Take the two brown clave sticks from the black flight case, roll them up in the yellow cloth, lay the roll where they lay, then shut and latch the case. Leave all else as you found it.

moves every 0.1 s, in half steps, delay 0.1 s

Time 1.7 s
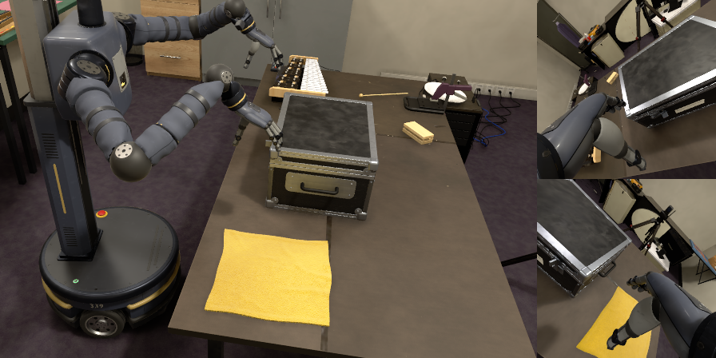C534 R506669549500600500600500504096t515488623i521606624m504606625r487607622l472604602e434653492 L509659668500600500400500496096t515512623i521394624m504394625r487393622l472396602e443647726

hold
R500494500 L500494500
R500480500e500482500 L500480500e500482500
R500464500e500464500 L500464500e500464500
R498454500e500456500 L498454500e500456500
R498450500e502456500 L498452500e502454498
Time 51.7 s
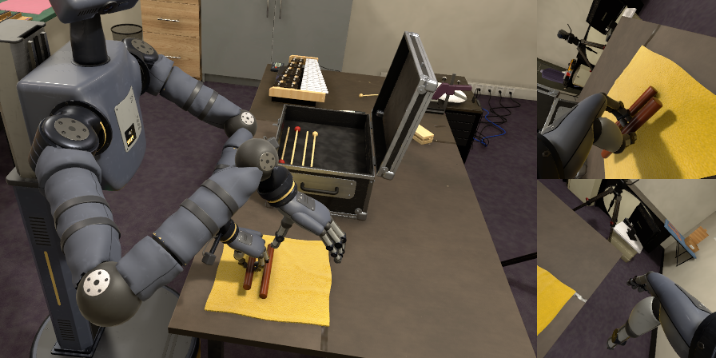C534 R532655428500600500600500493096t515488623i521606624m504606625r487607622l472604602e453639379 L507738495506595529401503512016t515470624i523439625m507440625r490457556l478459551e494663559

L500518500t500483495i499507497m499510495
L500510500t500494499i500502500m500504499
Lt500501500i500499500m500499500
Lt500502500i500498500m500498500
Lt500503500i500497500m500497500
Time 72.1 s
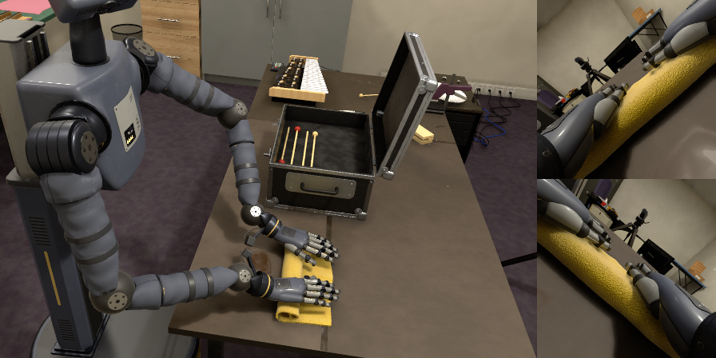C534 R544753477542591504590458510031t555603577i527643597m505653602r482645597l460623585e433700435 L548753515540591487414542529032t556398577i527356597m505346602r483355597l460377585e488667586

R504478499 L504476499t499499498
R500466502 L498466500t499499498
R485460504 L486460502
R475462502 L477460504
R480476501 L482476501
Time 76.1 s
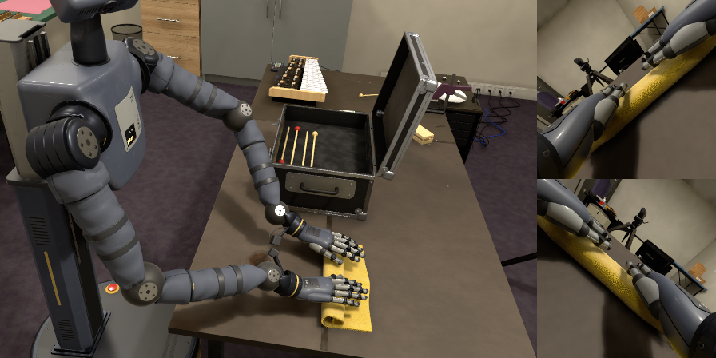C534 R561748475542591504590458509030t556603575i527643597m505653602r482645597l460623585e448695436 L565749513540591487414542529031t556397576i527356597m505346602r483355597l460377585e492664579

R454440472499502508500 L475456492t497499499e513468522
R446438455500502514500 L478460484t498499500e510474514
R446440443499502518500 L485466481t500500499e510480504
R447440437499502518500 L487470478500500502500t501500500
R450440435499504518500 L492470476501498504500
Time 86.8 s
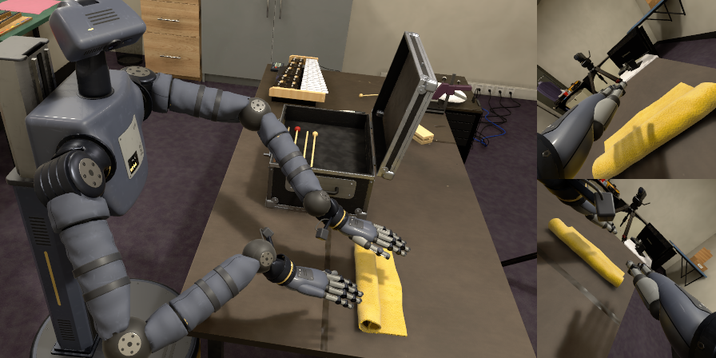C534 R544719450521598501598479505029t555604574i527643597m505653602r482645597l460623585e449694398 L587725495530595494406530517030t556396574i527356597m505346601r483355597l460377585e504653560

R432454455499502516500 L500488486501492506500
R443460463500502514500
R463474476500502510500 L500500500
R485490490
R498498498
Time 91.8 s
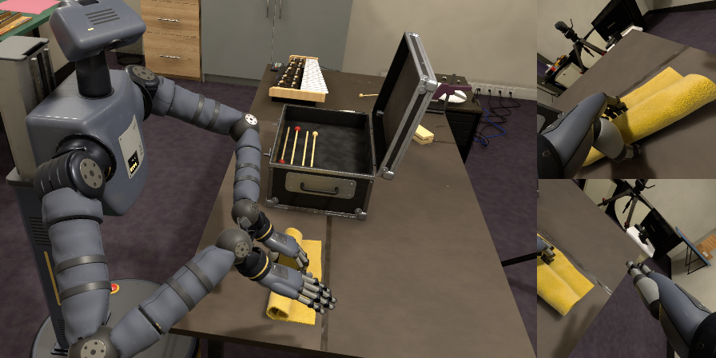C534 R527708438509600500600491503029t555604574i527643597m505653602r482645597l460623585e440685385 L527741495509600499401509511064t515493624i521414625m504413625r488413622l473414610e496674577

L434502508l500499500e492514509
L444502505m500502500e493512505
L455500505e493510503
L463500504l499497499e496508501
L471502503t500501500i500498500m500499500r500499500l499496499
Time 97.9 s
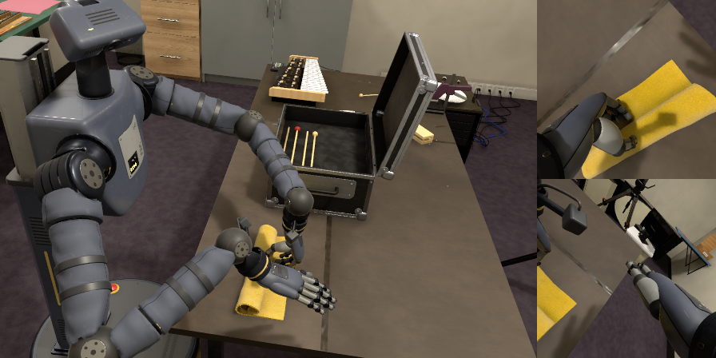C534 R527708438509600500600491503029t555604574i527643597m505653602r482645597l460623585e440685385 L521735497434574511427433512032t515476624i521430625m504429625r488433622l472431609e501667567

Ll500495500
hold
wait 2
L502488500t500506500i500494500m500494500r500494500l500494500e504488503
L502476498498500498500t500514500i500486500m500486500r500488500l500486500e505482507
L500472500498500489500t500516500i500484500m500484500r500487500l501486500e505480517
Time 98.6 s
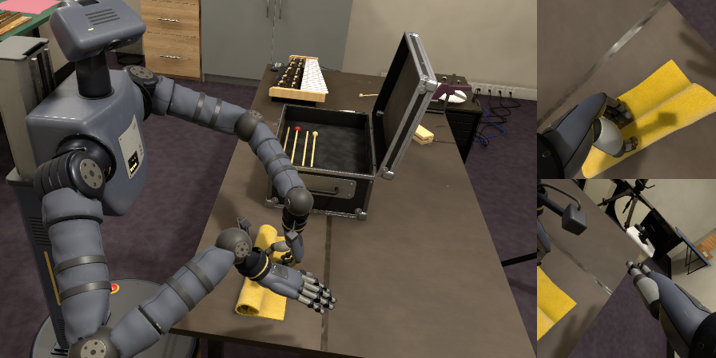C534 R527708438509600500600491503029t555604574i527643597m505653602r482645597l460623585e440685385 L522734497434574511427433512042t515482624i521425625m504425625r488424622l472422610e501665568

L493476503497500481500r500489500
L489482504496500473500l500496499
L486486502495500467500
L483488503494500465500
L483490503494500463500
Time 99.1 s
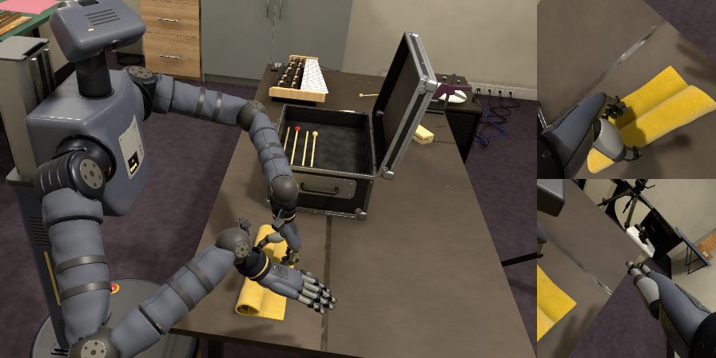C534 R527708438509600500600491503029t555604574i527643597m505653602r482645597l460623585e440685385 L520729498454588508413453514069t515495624i521411625m504411625r488411622l473409609e501661577

L481492503494500463500
L481494503494500463500
L481496505494500463500
L481498503494500463500
L483498503494500463500
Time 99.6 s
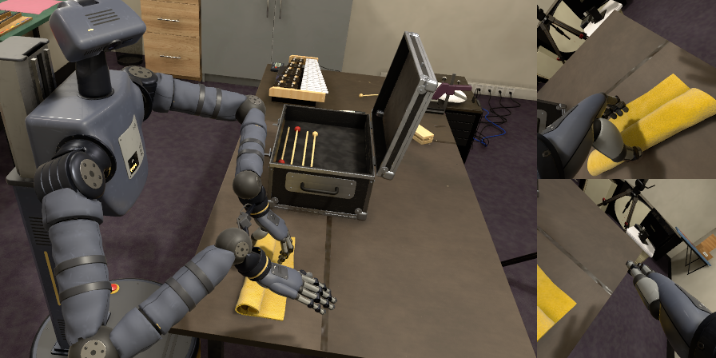C534 R527708438509600500600491503029t555604574i527643597m505653602r482645597l460623585e440685385 L516727498488599502402488516069t515495624i521411625m504411625r488411622l472408608e500662582

L483500503494500463500e496514499
L483506503494500463500e495518495
L484512501494500463500e493528491
L486524502495500467500e492534489
L488532500496500473500e490536486
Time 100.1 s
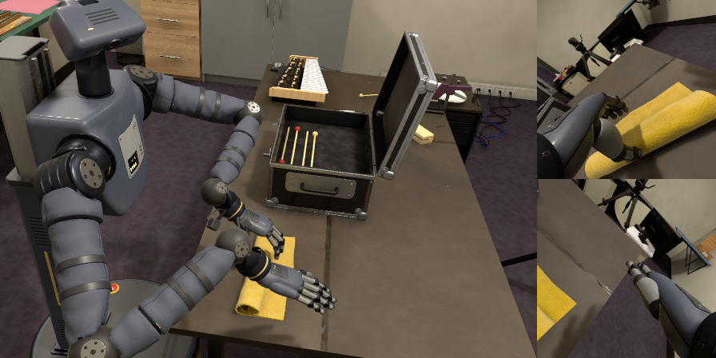C534 R527708438509600500600491503029t555604574i527643597m505653602r482645597l460623585e440685385 L513729499524597496404524516069t515495624i521411625m504411625r488411622l472408608e498669580

L492536501497500483500e489530490
L498536502e491522494
L500532500e494516497
L500526500500502500500
L511512498
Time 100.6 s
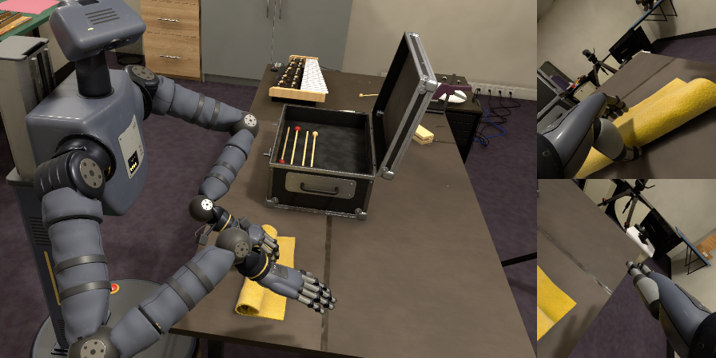C534 R527708438509600500600491503029t555604574i527643597m505653602r482645597l460623585e440685385 L512738499533594495407534515069t515495624i521411625m504411625r488411622l472408608e496675578

L521502497
L516494499
L510490500
L508486499
L508484499
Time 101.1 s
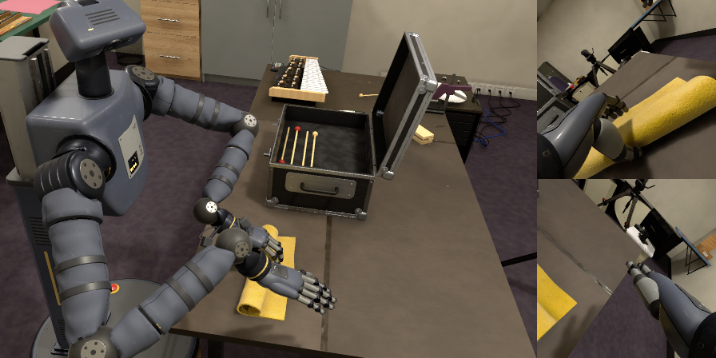C534 R527708438509600500600491503029t555604574i527643597m505653602r482645597l460623585e440685385 L516738499533594494407534516070t515496624i521411625m504411625r488411622l472408608e497673579

L510484500
L510484500e506484499
L512482498
L512482498t500498500
L514486500
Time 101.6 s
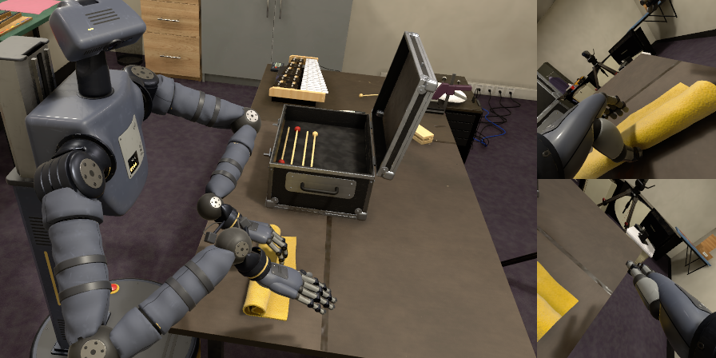C534 R527708438509600500600491503029t555604574i527643597m505653602r482645597l460623585e440685385 L519733498534594494407534516071t515496624i521411625m504411625r488411622l472408608e498670580

L514488500
L512488498
L509492497t501499500
L504496499
Lt500501500
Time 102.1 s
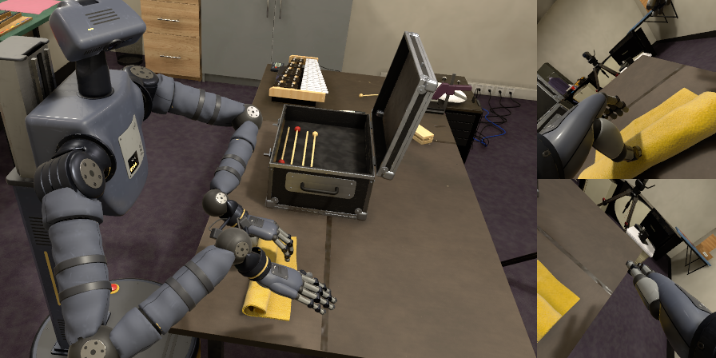C534 R527708438509600500600491503029t555604574i527643597m505653602r482645597l460623585e440685385 L522730498533594494407534516069t515495624i521411625m504411625r488411622l472408608e498668580

hold
hold
R487506516 L500488500
R476514535500498502500 L497476504
R466520549 L488470514501502504500
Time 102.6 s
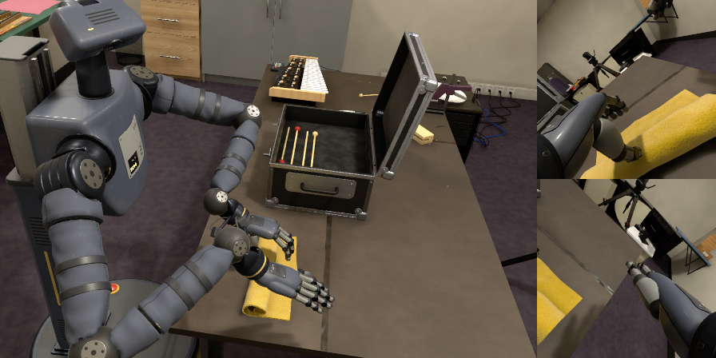C534 R525709441508600500600492503029t555604574i527643597m505653602r482645597l460623585e440685386 L522728498533594494407534516070t515496624i521411625m504411625r488411622l472408608e499667580

R462524559499498504500 L477476531504506513500e501470535
R460526562499496504500 L459488554506510523500e494462564
R458524562499496504500 L444500574507514532500e481462580
R458524562499498504500 L436506581509514534500e473464591
R458524562499498504500 L439506577509514532500e468466586
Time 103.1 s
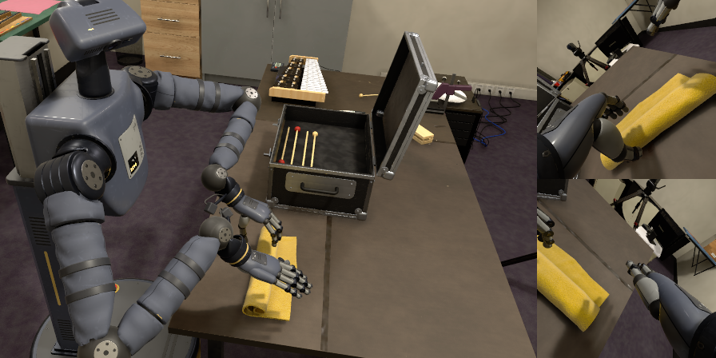C534 R513717458505600500600495506029t555604574i527643597m505653602r482645597l460623585e441695394 L508725514512599497404512526070t515496624i521411625m504411625r488411622l472408608e495658598

R458526560499496504500 L459504552506510523500e475476557
R460526560499496504500 L480502525502506512500e485486528
R460526560499498504500 L493502507
R460524558499498504500e506526537
R465520551501496504500
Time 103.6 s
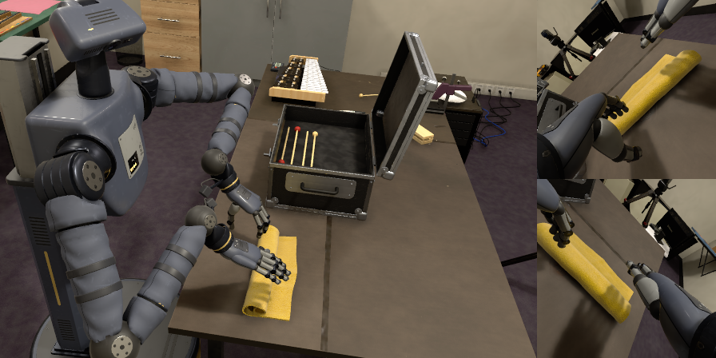C534 R501724475501600500600499509029t555604574i527643597m505653602r482645597l460623585e442703404 L502726521500600499405501532070t515496624i521411625m504411625r488411622l472408608e491654606

R473516540
R484510522
R495502507
hold
R500500500
Li500499500
Lt516491501i500490499m500496501r500499500
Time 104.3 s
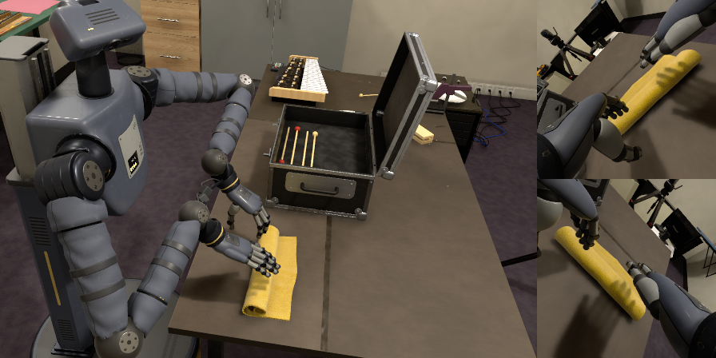C534 R497726481500600500599500510029t555604574i527643597m505653602r482645597l460623585e442706408 L502726521500600500405500532070t515496624i521411625m504411625r488411622l472408608e491654606

Lt543469495i502472492m500483501r499489499l499497499
Lt554445479i504459482m500460494r498471495l495488494
Lt536429461i505462477m500452485r496455483l491477486
Lt496429455m500463482r496464482l490474480
Lt482453468l493482485
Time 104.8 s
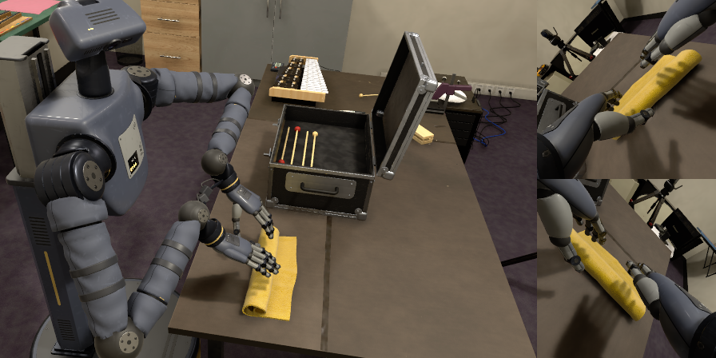C534 R498726481500600500599500510029t555604574i527643597m505653602r482645597l460623585e442706408 L502726521500600500405500532050t576429596i526365605m504363616r485371612l466391600e491654606

Lt484480487i501494494m500490491r499491491l496492491
Lt492495499i500496496m500493493r499493493
R500504500 L500504500t497499501l499498497
R500520500 L500520500l500498497
R500540500 L500540500t498499500
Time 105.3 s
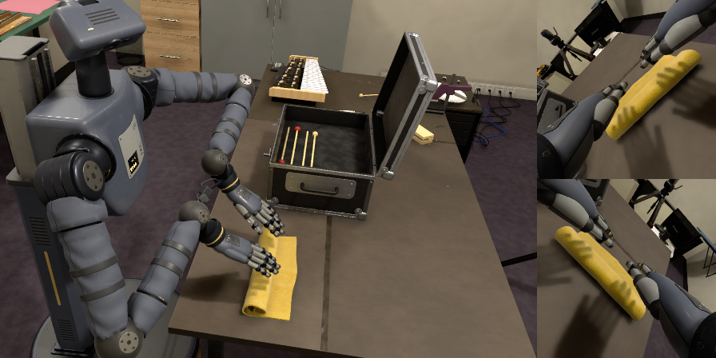C534 R498727481500600500599500510029t555604574i527643597m505653602r482645597l460623585e441706408 L502727521500600500405501532029t556396575i527357597m504347603r482355597l460378586e491656606

R498558500 L500558500t499500500l500499499
R498566500 L500566500500500500500t501500500e498534489
R500558500 L500558500t501500500
R500544500500500500500 L500544500
R500532500 L498532502t499500500
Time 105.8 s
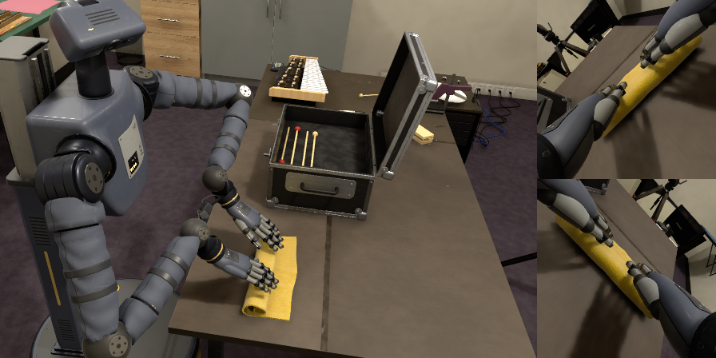C534 R498742480500600500599500510029t555604574i527643597m505653602r482645597l460623585e435708407 L502742521500600500405500532030t557396574i527357597m504347602r482355597l460377585e490664604

R500524500 L500522500t498499500
R506518499501500496500 L506518499500500498500t496499500
R514516498499500494500 L514516498499500494500t495498500
R523516498500500490500i501497504 L520516499496500489500t501500500i501504505
R525518498502500486500i501497505 L525518498494500487500i501504505
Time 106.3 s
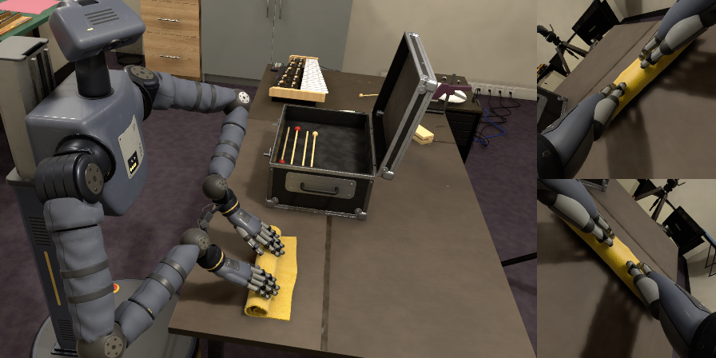C534 R500747480505600500599495510030t555604574i526645594m505653602r482645597l460623585e433708407 L505747521505600498405505532029t553395574i526354594m504347602r482355597l460377585e489668603

R527516496503500484500e495496495 L529516497494500485500t501501500i500503504e497514495
R529514497501500484500e499498496 L529514497496500485500t501500500e499512494
R527512496500500486500 L527512496496500487500i500502501e499510494
R521508497502500490500i499500500 L521508497497500491500i500500499e499508496
R511504498i499500499 L511504498499500496500i500498498
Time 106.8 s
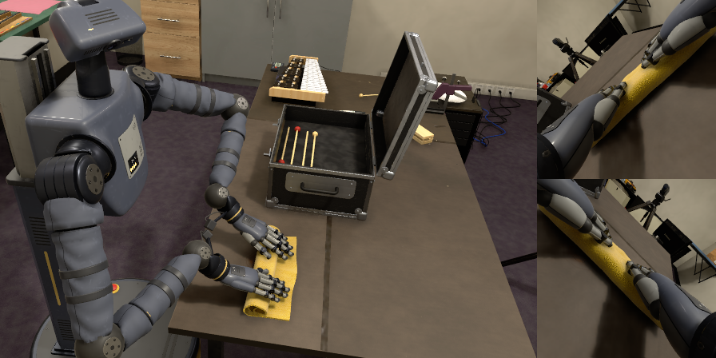C534 R508751480519598502598481510029t555604574i527642599m505653602r482645597l460623585e432708407 L512751520518598494407519531028t556396574i527359600m504347602r482355597l460377585e488671602

R504502499 L504502499t499500500i500498498
Ri500500499
Rt500500501i500499500
R500502500i501504495 Lt500500501
Ri501505493
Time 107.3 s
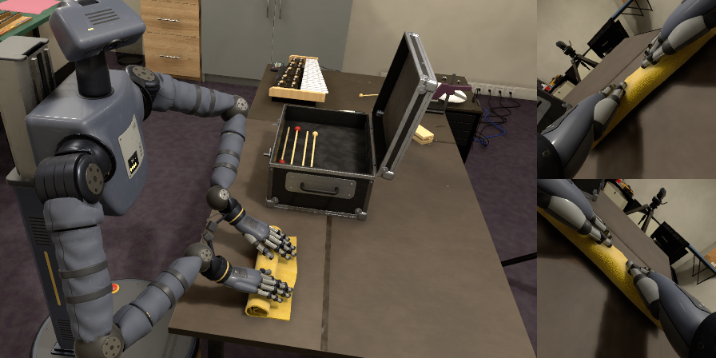C534 R509751480520598502597480510027t556604574i526639602m505653602r482645597l460623585e432708407 L513751519519598493407520531029t556396574i527357597m504347602r482355597l460377585e488672602

R500504500t501499500i501506492 L500502500
R502506500500500500500t500499501i500500499 L502506500
R502510500500500498500 L502508500500500498500
R502512500499500496500 L502512500499500496500
R506514499t500500501i500504495 L508514499t500501501
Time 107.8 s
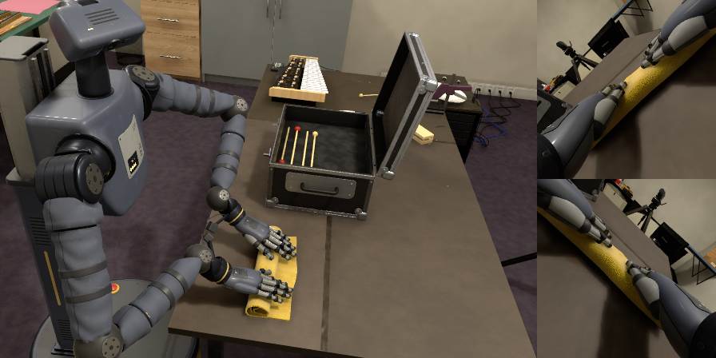C534 R509752480522598503597478510028t556604574i526640602m505653602r482645597l460623585e431708407 L514752519520598493407522531029t556396574i527357597m504347602r482355597l460377585e487673602

R514514498500500498500i500505493 L514512498500498498500
R523514498498500498500t500499502i501505493 L523514498501498496500
R527514496498500498500i501501497 L529514499501500496500t500501503
R527514496498500498500i500500499 L527514498500500498500t500502504
R525512496t501497504i500499500 L524514500e508498489
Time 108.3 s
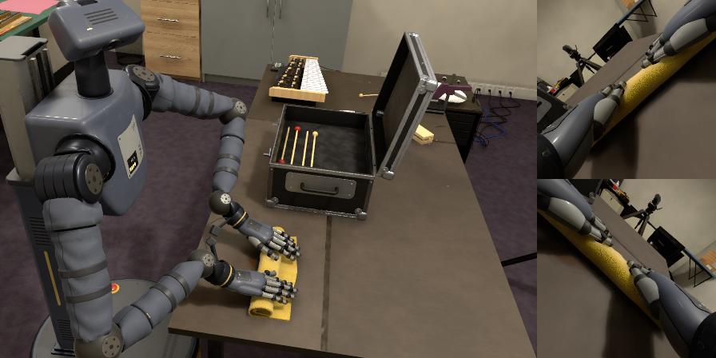C534 R515753479527596504596473510027t555605572i527641600m505653602r482645597l460623585e433709408 L519753519526596490409527530028t556395572i527357597m504347602r482355597l460377585e487674601

R517512497498500500500i500503496 L516514501504500501500t500502504e508498489
Rt501497505 Lt499502504e505500493
L500512502t499502504
Lt500503504
Ri500499500 Lt499502504
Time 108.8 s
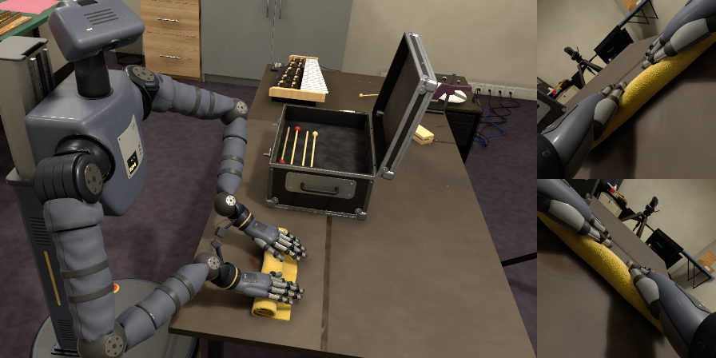C534 R517753479528596504595471510028t555604574i526641600m505653602r482645597l460623585e434709408 L522753518527596490409528530029t556396574i527357597m504347602r482355597l460377585e488674600

R505514497t502497504i501503496 L504514503
R513514496 L512514502502500500500t500502504
R521516493496500501500t502497504 L520514501
R530516493t503497503i500503496 L526516500502500500500
R532516493498500502500t501498503i500499500 L530518501
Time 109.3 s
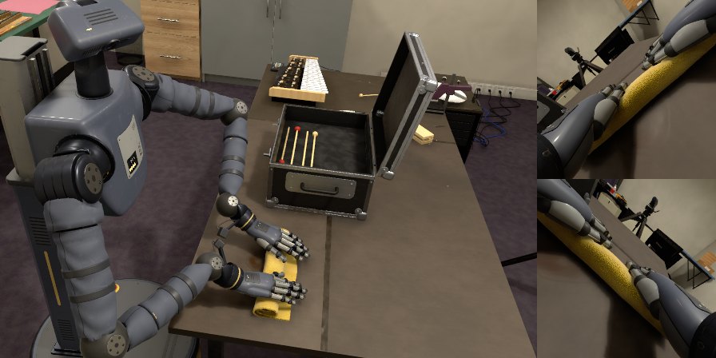C534 R521753479529596504595471510029t556603575i527641600m505653602r482645597l460623585e436709409 L525753517528596490409529530030t556397575i527357597m504347602r482355597l460377585e488674600

R533518493498500500500i500503496 L532518501502500500500t500502503
R531518495e519498507 L530518501e508498485
R525518496e519496507 L526518502504500501500t498501503
R517518497t500499501e513500508 L518518503
R509518497496502501500t499499501i500499500e505502507 L508516503t498501502
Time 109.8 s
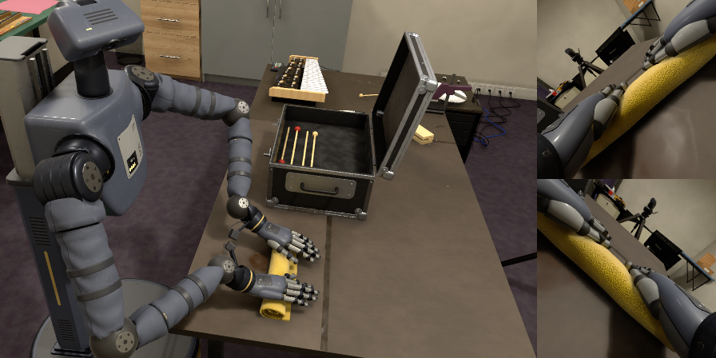C534 R529753478530595505595469509029t556603576i526641600m505653602r482645597l460623585e440708411 L533753517529595489410531530030t557397575i527357597m504347602r482355597l460377585e490672598

R502516498i500503496 Lt498501502
hold
Rt502499501 Lt500501501
L500516502
R500514500i500499500 L500514502
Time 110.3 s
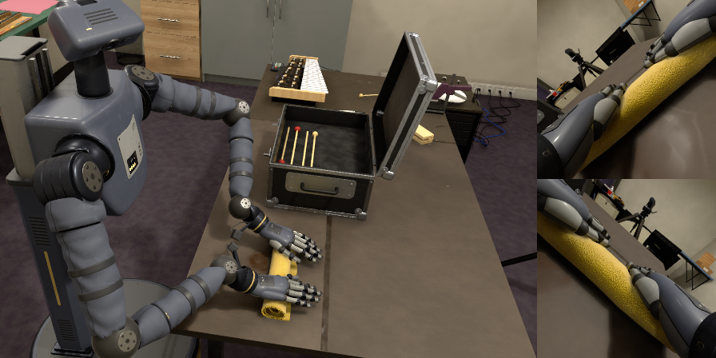C534 R529753477531595504595469509029t555603575i526641600m505653602r482645597l460623585e440708411 L534753517529595489410531530030t554396575i527357597m504347602r482355597l460377585e490672598

R502512500i501503497 L502512500
R504508499t502499501 L504508501
R506504499 L504504501t501500501
R506500499t501499500i500500499 L504500501502500500500
R504498499i500500499 L504498501
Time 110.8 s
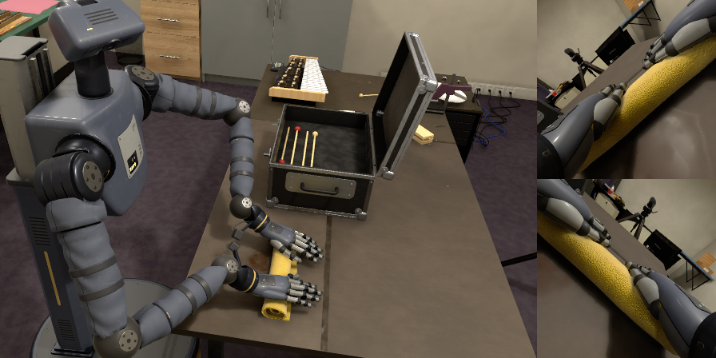C534 R530753478530595504595469509030t557603575i527643599m505653602r482645597l460623585e441708411 L535753517528595489410530530030t556397575i527357597m504347602r482355597l460377585e490672598

R504492499i499500500 L504492501
R504486501t501500500i500503496 L504486501t499500500
R498472502 L498474502
R486454502t499501500 L486456502e504474513
R480442485499500504500 L480450497t500499499e507472509
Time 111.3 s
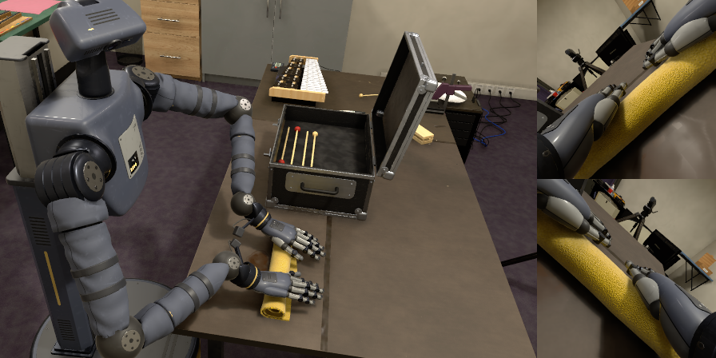C534 R530748477530595503595470509029t557603575i526641601m505653602r482645597l460623585e442707409 L535748517528595490410530530030t555397575i527357597m504347602r482355597l460377585e491668600

R484436459499502508500i500499500 L482456489
R492434436498502510500t501500499i501503496 L487464482
R498432427500502512500 L493468479t501500500
R500432425500504512500t499500500e508440440 L494470477502498502500
R500432425500504512500 L494468475501496504500
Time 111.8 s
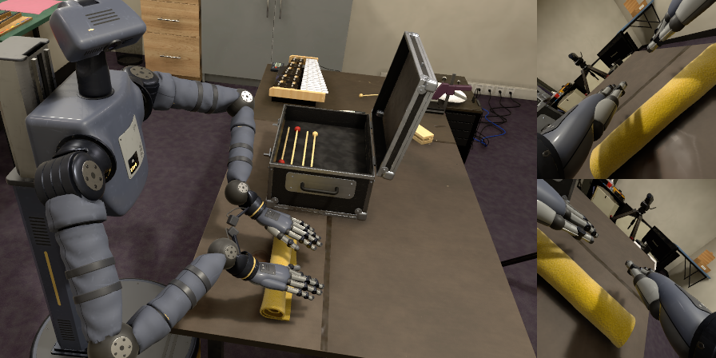C534 R527730463522597502597478508028t557604574i527640601m505653602r482645597l460623585e443695395 L531737513528595490409530530029t556396574i527357597m504347602r482355597l460377585e493664598

R500434425500504512500i500503496 L495466471501494506500t499500500
R500434425498504512500i500499500 L495466467502492511500e522478463
R500436427498504512500i500503496 L496464463504486515500t498499500
R499440431500504512500 L495462457505480521500
R500458451501502508500 L494464459507480521500
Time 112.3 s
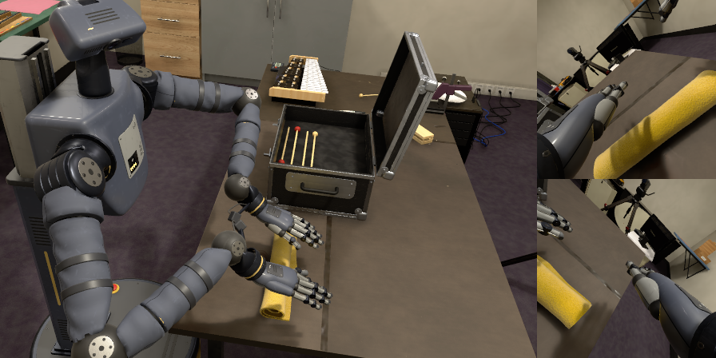C534 R526714445513599500599487504027t555604575i526639603m505653602r482645597l460623585e442681384 L529728506521598494405522523030t556396574i527357597m504347602r482355597l460377585e498660591

R500482478499500504500 L494468465505484519500t499500500
R501496496 L496480477502488512500
Ri500499500 L497492491t501500500
Ri500503496 Lt501500500
L500500500500500500500
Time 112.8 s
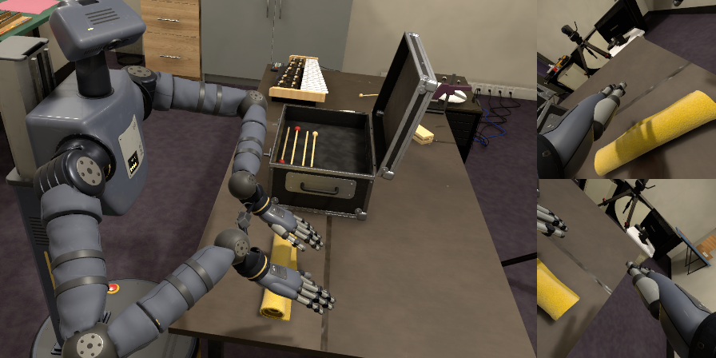C534 R526708438509600500600491504028t555604575i526639602m505653602r482645597l460623585e441676381 L527722498507600499401507511029t556396574i527357597m504347602r482355597l460377585e501657581

hold
Lt501501500
Ri500499500 L500500500t503502501i499502502
Ri501503496 Lt519519511i498510511m500507507r501503503l500501501
Lt521547529i496519518m500517514r502513512l502504505
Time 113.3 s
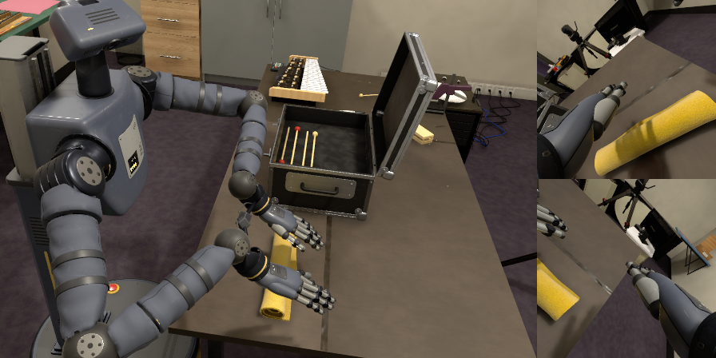C534 R526708438509600500600491504028t555604575i526639602m505653602r482645597l460623585e441676381 L528722498507600499401507511030t558398575i526358599m504347603r482355597l460377585e501657580

Lt500574543i496527520m500531519r503518515l506510511
Ri500503496 Lt457587539i496526516m500532515r504524516l509512512
Lt444568521m500527508r503519511l508511510
Ri500499500 Li499509504r502513506
Ri500503496 Lt483515498m500507501r501511504l502504503
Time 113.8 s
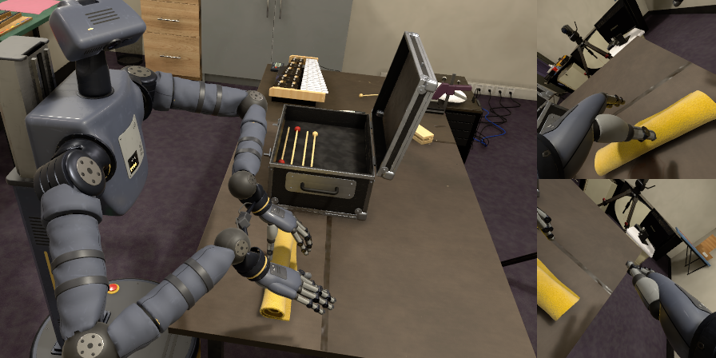C534 R526708438509600500600491504028t555604575i526641601m505653602r482645597l460623585e441676381 L528722498507600499401507511095t530501626i521392623m504390625r487384619l470391599e501657580

Lt490503499m500503500r500509502l502504503
L500504500500502500500t493496500i500509501m500510500r500514501l502509505
L502510498500504500500i500510501m500511500r500512500l501510505
L503516496500504500500t499496500i500506500m500505500r500506500e501502496
Ri500499500 L501522496500506500500t500499500r500503500l500502501e501502496
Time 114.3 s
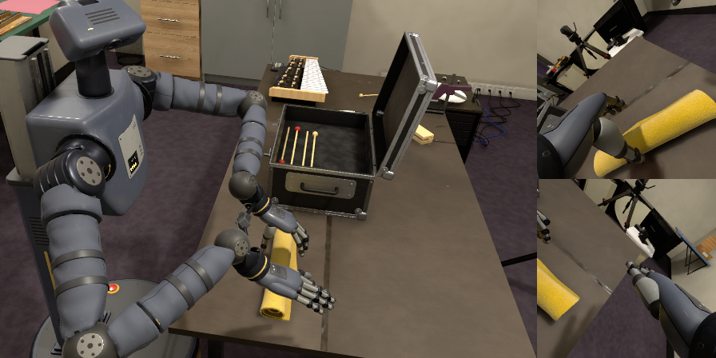C534 R526708438509600500600491504028t555604575i526641600m505653602r482645597l460623585e441676381 L528723498507600499401507513086t515504625i521404625m504403625r488403621l472403606e501657580

Ri501503496 L503526496500506500500t500494501i500503501m500501500
L503532496500506500500t500499499i500501500m500503500
L500538498t500498500i500503500m500501500
Ri500503496 L500542500t500494500i500505500m500502500
Ri500499500 L500542500t500501500i500499500m500501500l501502501
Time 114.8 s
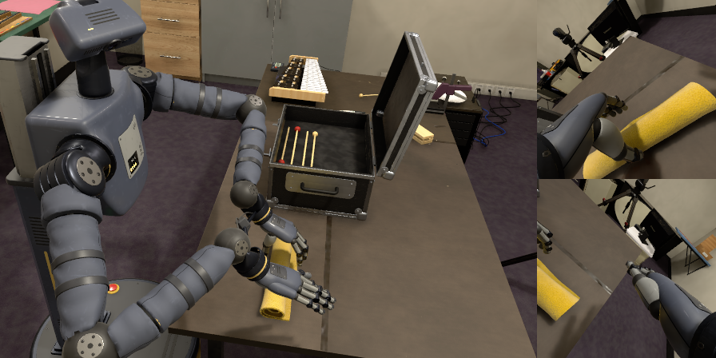C534 R526708438509600500600491504028t555604575i527641600m505653602r482645597l460623585e441676381 L528732497507600499402507517080t515500625i521407625m504404625r488404621l472403606e500662579

Ri500503496 L500540500
L500534500l500501500e497514493
L500524500l500499500
L498512500
Ri500499500
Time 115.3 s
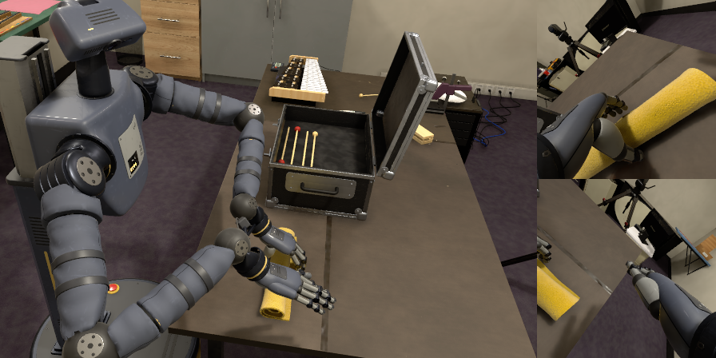C534 R526708438509600500600491504029t555604575i526641600m505653602r482645597l460623585e441676381 L528741497507600499402507517081t515501625i521405625m504405625r488404621l472404606e500666578

Ri500503497 L500500500
Lt500496500i500505500m500505500r500506500l500502501
Lt500489500i500512500m500512500r500513500l500509503
Ri500500499 Li500511500m500512500r500513500l500509503
Ri500500499 Lt500490500i500511500m500512500r500512500l500511501
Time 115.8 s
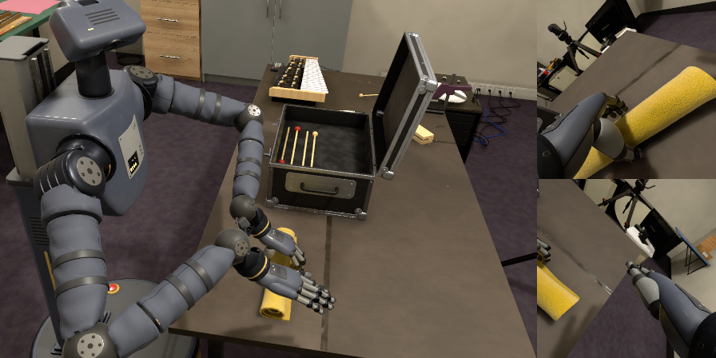C534 R526708438509600500600491504029t555604575i526643598m505653602r482645597l460623585e441676381 L528741497507600499402507517065t515494625i521414626m504413625r488414621l472410609e499666578

Ri500500499 Lt500491500i500512500m500512500r500512500l500512500
Ri501503496 Lt500491500i500512500m500512500r500512500l500510500
Lt500491500i500511500m500507500r500505500l500511500
Lt500502500i500507500m500506500r500505500l500504500
Lt500500499i500503499m500502499r500506500l500505500
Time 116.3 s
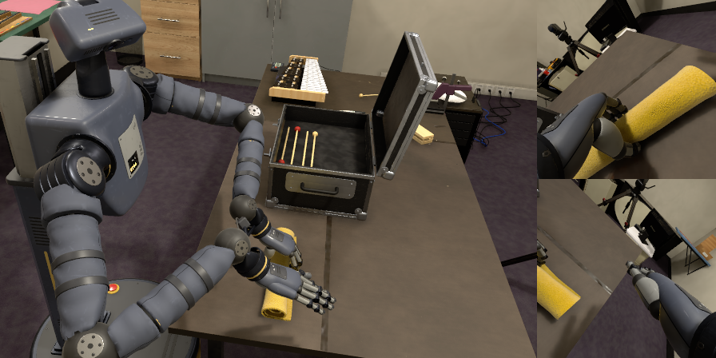C534 R526708438509600500600491504028t555604575i527640601m505653602r482645597l460623585e441676381 L528741497507600499402507517048t515489625i521426626m504427626r487427622l472426610e499666578

Ri500503496 Lt500494499i500505499m500503499r500506500l500504500
Lt500486499i500507498m500503499
Lt500483499i500509498m500504499r500504500
L500498500m500505499l500502500
L500488500t500483499r500503499
